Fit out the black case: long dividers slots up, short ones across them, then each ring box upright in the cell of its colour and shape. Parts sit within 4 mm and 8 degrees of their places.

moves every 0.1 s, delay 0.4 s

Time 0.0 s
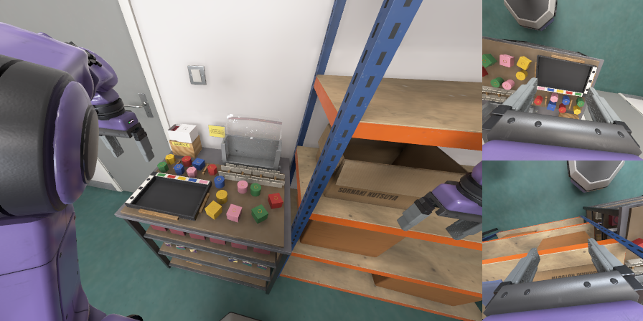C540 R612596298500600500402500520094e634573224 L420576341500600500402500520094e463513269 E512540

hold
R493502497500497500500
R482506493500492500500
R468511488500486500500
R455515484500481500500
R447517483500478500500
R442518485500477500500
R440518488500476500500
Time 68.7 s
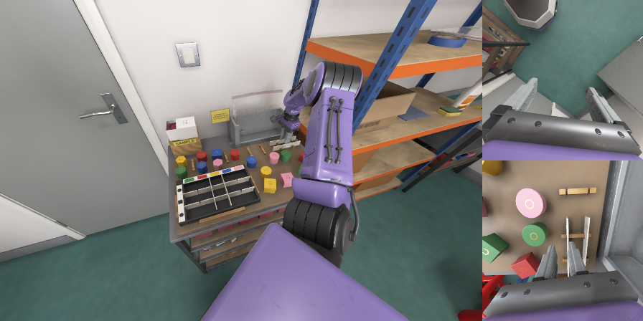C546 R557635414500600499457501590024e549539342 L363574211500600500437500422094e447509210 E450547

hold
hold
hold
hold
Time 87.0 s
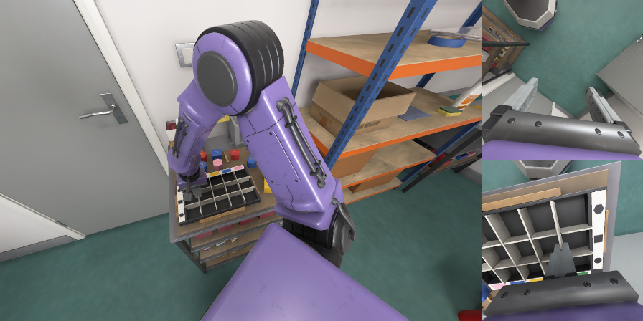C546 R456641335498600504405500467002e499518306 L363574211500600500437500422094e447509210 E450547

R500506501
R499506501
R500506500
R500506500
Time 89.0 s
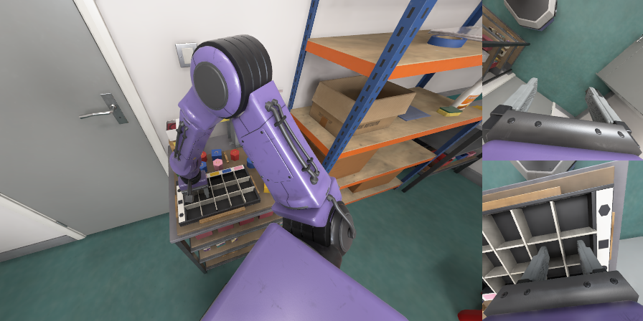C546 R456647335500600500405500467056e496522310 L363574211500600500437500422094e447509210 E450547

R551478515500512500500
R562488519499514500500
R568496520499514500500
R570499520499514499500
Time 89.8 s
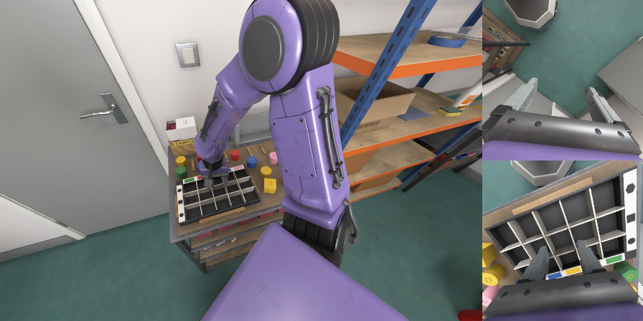C546 R478635342499600500401499485056e513513307 L363574211500600500437500422094e447509210 E450547

R572501521500515499500
R572500521500515499500
R572500521500514499500e521501504
R572500521501514499500e511502505
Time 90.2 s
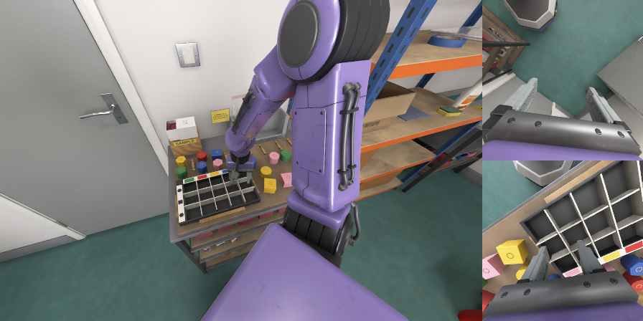C546 R501635349499600500400499502056e524510309 L363574211500600500437500422094e447509210 E450547

R572500521501514499500e503504508
R572500521501515499500e500506512
R572500522500515499500e499509516
R573500522500515498500e499512521
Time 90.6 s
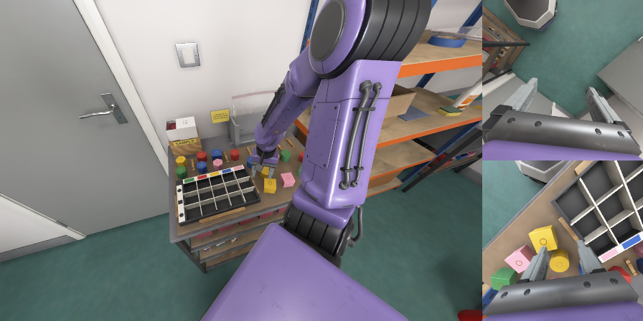C546 R523635356499600499402499518056e535510311 L363574211500600500437500422094e446509210 E450547

R573500522500515498500e499515525
R571501521501514498500e499517529
R562504519501512499500e499520530
R549508515501510499500e498520528
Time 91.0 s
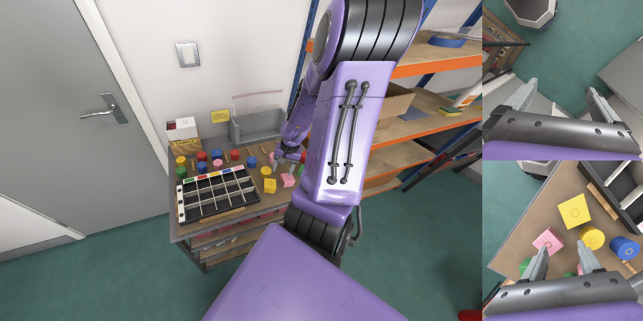C546 R546635362499600499406499534056e537512314 L363574211500600500437500422094e447509210 E450546

R531509510e499517521
R516508505
R506505502
hold
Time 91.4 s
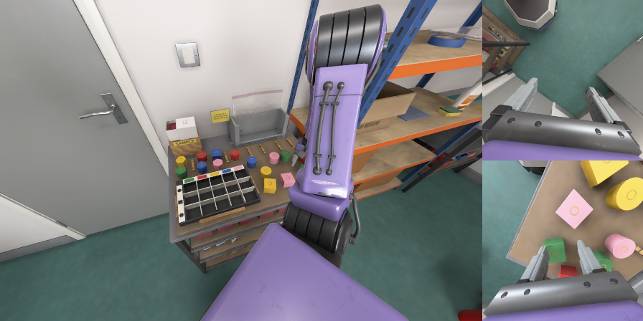C546 R565636368499600499411500546056e537517322 L363574211500600500437500422094e447509210 E450547

hold
hold
hold
R499505499
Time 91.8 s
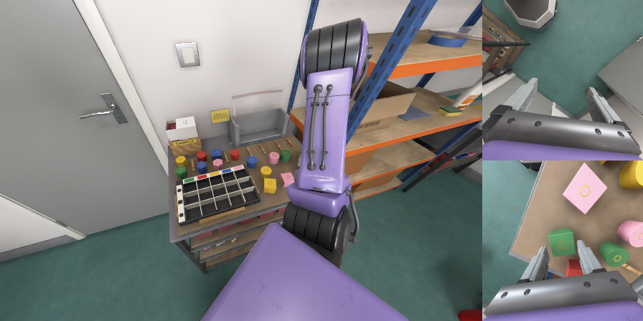C546 R573638371500600500414500551056e537521328 L363574211500600500437500422094e447509210 E450547

R499509498
R499514498
R500516499
R500513500
hold
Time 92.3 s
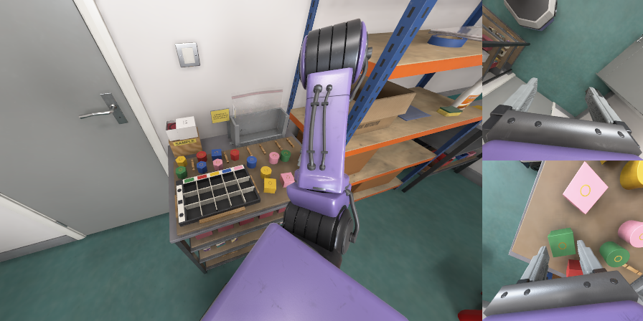C546 R573639371500600500414500551056e537521328 L363574211500600500437500422094e447509210 E450547

hold
hold
hold
R500500500500501500489
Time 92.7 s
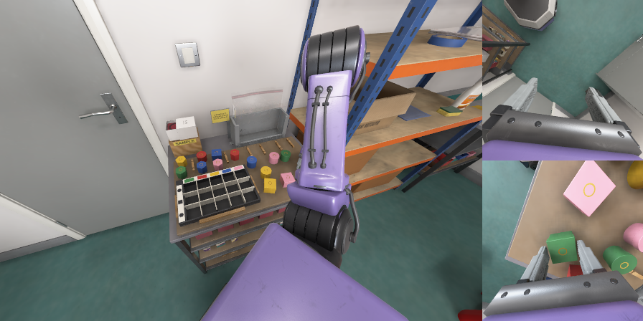C546 R573644370500600500414500551056e538523330 L363574211500600500437500422094e447509210 E450547

hold
hold
R500499500500500500500
R500492500
R500478500500500500495
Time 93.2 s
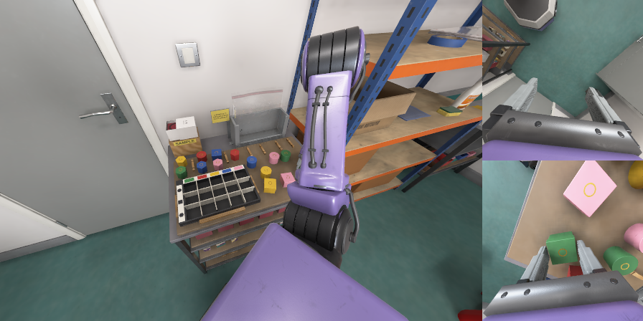C546 R573644370500600500414500551056e539524331 L363574211500600500437500422094e447509210 E450547

R494464498500498500500
R483455495500496500500
R467459490500492500500
R451470485500489500500
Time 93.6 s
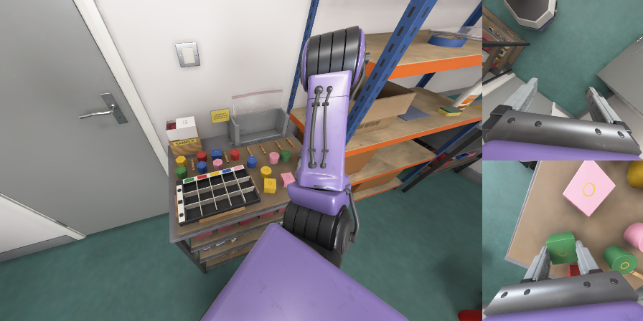C546 R573644370500600500414500551049e538523330 L363574211500600500437500422094e447509210 E450547

R440484482499487500500
R434493480499487500500
R431498479499487501500
R430500479500486501500
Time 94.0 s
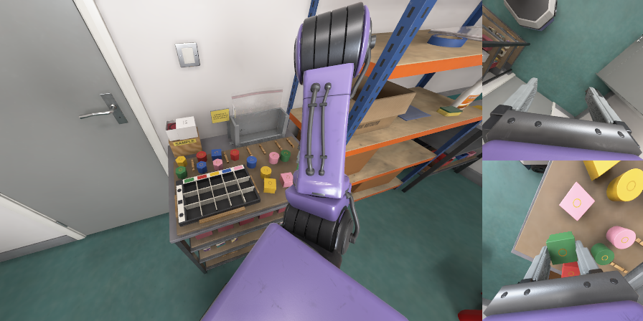C546 R566630369500600501412500547049e532517322 L363574211500600500437500422094e447509210 E450547

R429500478500486501500e469495469
R429500478500486501500
R429500478499486501500
R429501479499486501500
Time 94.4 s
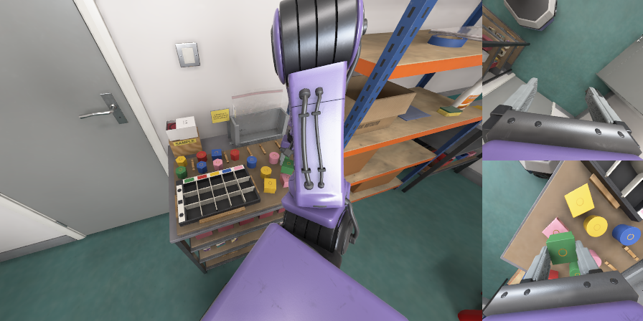C546 R549627363501600500406501535049e521512311 L363574211500600500437500422094e447509210 E450547

R429501479499486501500
R429500479500486501500
R429500479500486501500
R428500479500486501500
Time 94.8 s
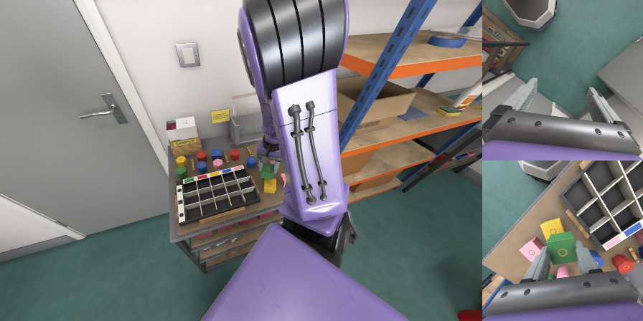C546 R526627356501600501402501520049e511511301 L363574211500600500437500422094e447509210 E450547

R428500479499486501500e489504484
R428500479499486501500e497501494
R428500479499486501500e501500502
R428500479500486502500e500501508
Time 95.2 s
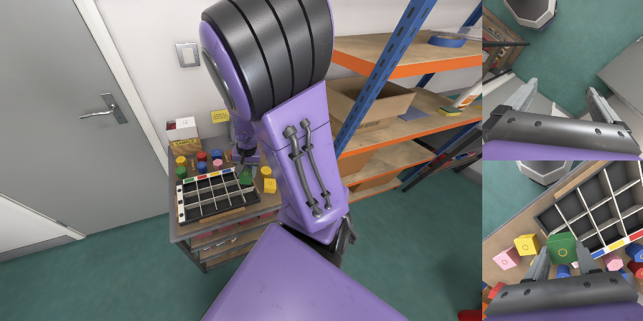C546 R501627349501600500400501503049e504511292 L363574211500600500437500422094e447509210 E450547

R428500479500486502500e495504510
R427500479500486502500e491507512
R434505481499487501500e487510516
R445512484499489501500e486512520
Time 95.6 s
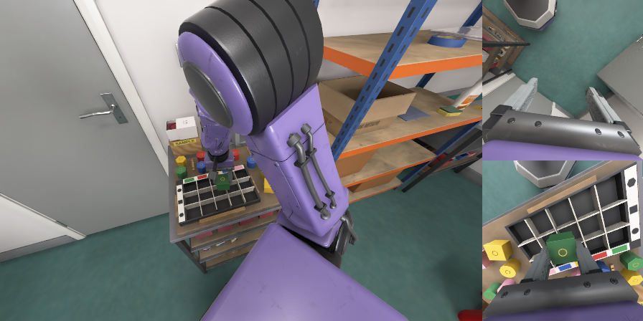C546 R479627342501600500401501488049e501512288 L363574211500600500437500422094e447509210 E450547

R462516489500492501500e487512518
R479515494e490509513
R491511498e494505507
Re497502503
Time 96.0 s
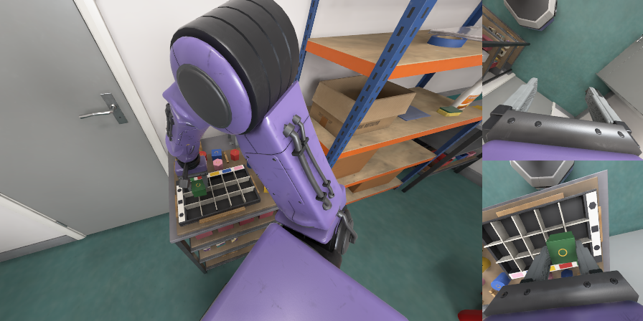C546 R457628335501600500404501473049e498514291 L363574211500600500437500422094e447509210 E450547

hold
hold
hold
hold
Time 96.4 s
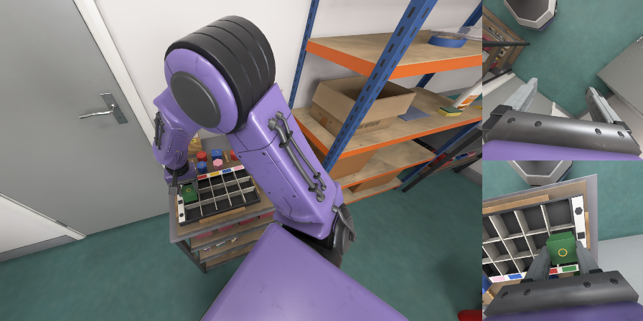C546 R450633333500600500405500468049e495518295 L363574211500600500437500422094e447509210 E450547

R500503499
R500507498499500500500
R500514498
R500520499
R500523500
R500522500
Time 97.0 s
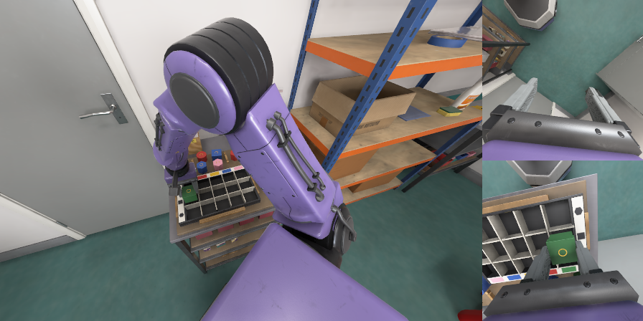C546 R450634333500600500405500468049e494518295 L363574211500600500437500422094e447509210 E450547

R500516500
hold
hold
hold
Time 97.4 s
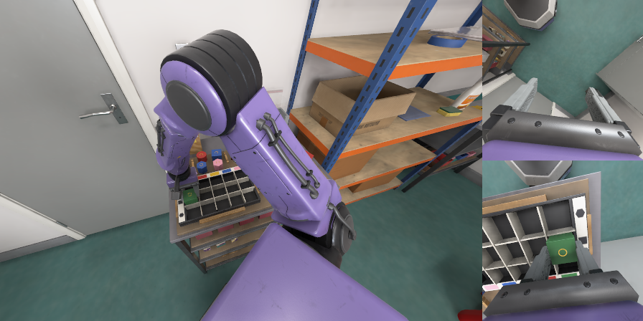C546 R450640332500600499405500468049e492521298 L363574211500600500437500422094e447509210 E450547

R500500500500500500510
R500500500500500500507
R500498500
R502489501500501500500
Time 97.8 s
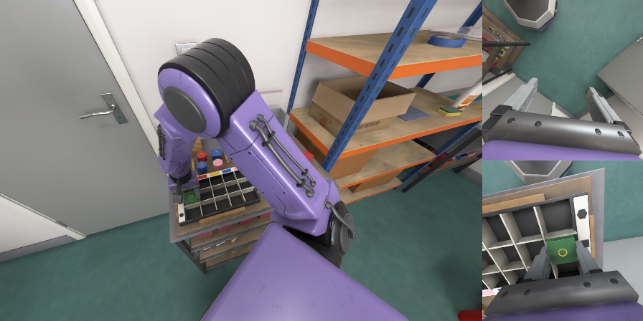C546 R449643333500600499405500468049e490523299 L363574211500600500437500422094e447509210 E450547

R507479503500503500500
R521475509500506500500
R537479516500510500500
R551488523500513500500
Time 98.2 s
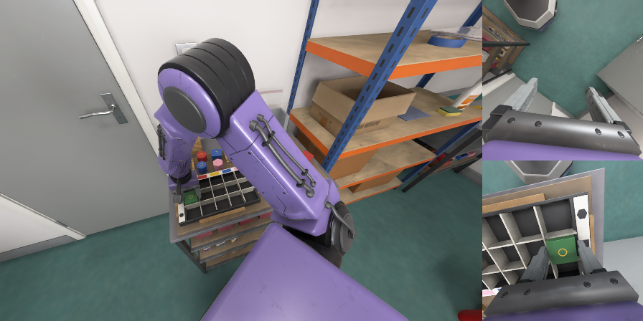C546 R450643332500600499405500468056e490523299 L363574211500600500437500422094e447509210 E450547

R560495528500516500500
R564499529500516500500
R566500530500517499500
R566500529500516499500
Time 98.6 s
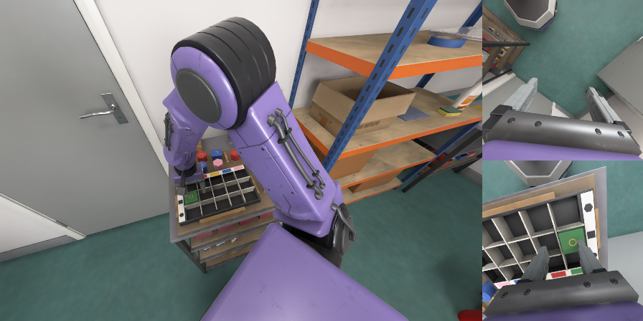C546 R457636336500600500403500475056e495518298 L363574211500600500437500422094e447509210 E450547

R567500530500517499500
R566500530500517500500
R567500530500517499500
R567500530500516499500
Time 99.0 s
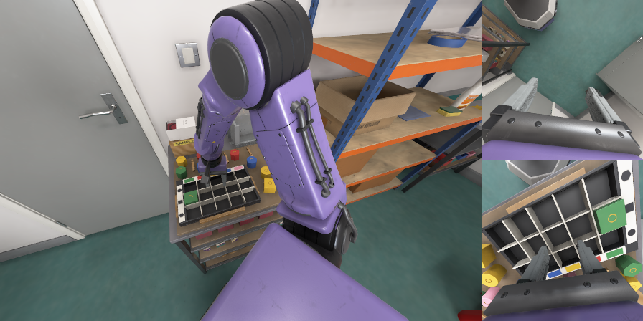C546 R474635344499600500401499490056e504514302 L363574211500600500437500422094e447509210 E450547

R567500530501516499500
R566500531501516499500
R566500531501517499500
R567500531500517499500
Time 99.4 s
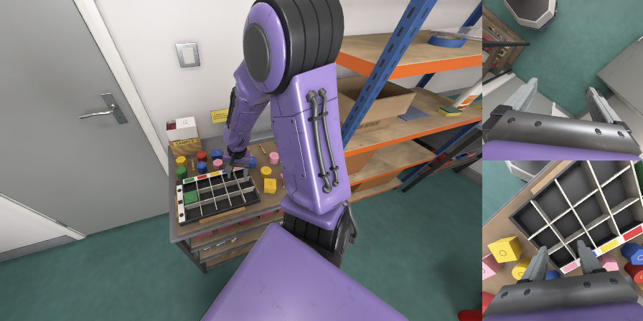C546 R498635355499600499401499511056e513513308 L363574211500600500437500422094e447509210 E450547

R567500531500517499500
R567500531500517499500
R567500531501517499500
R567499531501517499500
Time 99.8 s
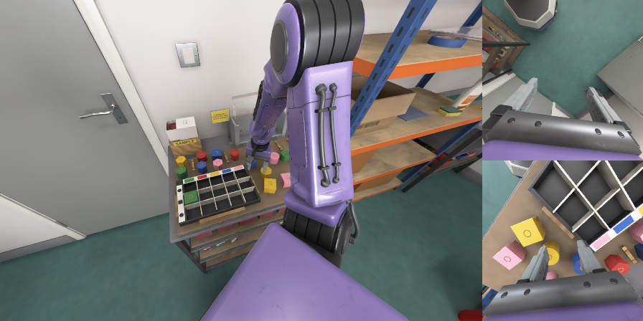C546 R519635365499600499404499529056e522513314 L363574211500600500437500422094e447509210 E450547

R567499531501516499500
R567499531500516499500e520518523
R567500531500516499500e517521524
R567500531500517499500e518524525
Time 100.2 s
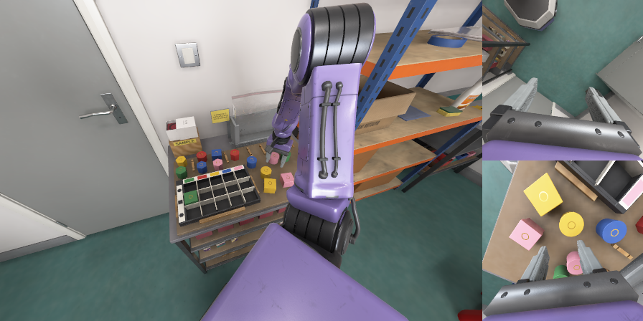C546 R537635374499600499410500544056e531516321 L363574211500600500437500422094e447509210 E450547

R565501530501517499500
R556504526501515499500
R545508520501512499500
R528510512
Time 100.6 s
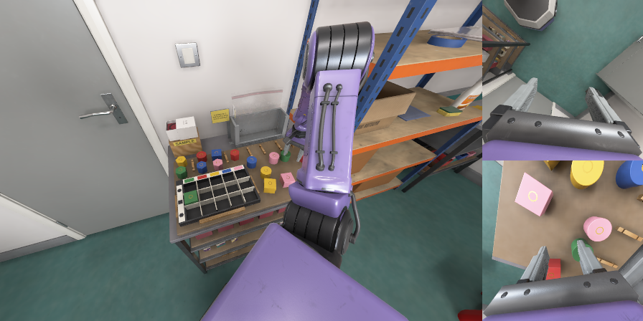C546 R561635385499600499421500562056e538521328 L363574211500600500437500422094e446509210 E450547

R514509507
hold
R500502501
hold
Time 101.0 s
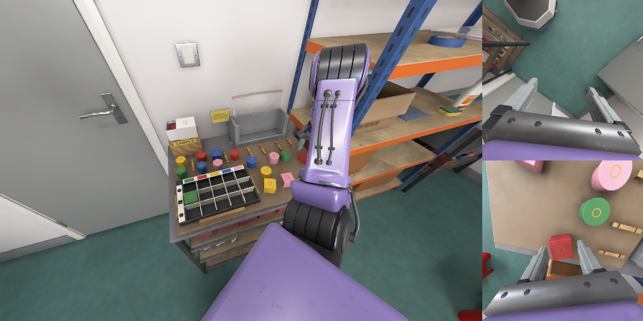C546 R578637393500600500432500574056e545529335 L363574211500600500437500422094e446509210 E450547

hold
hold
R500506499
R500511499
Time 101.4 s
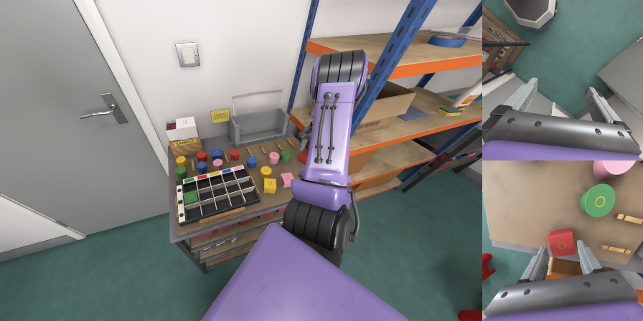C546 R581639394500600500433500575056e548532337 L363574211500600500437500422094e447509210 E450547

R500516499
R499515499
R499511500
hold
hold
